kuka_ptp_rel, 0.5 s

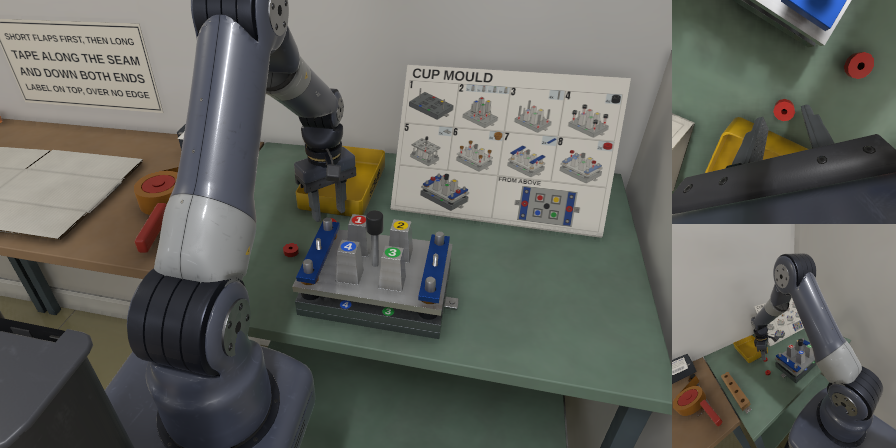R joints 2 46 84 0 51 -46, 538 -15 47, -1 -1 -100, -71 71 0, 45. Torso joints 526. Base. Camera -297 -297 681, 76 24 -61, 27 -96 -5

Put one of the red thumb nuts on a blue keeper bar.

PTP_REL {A1 -0.01, A2 1.92, A3 0.90, A4 0.19, A5 -3.44, A6 -0.10}
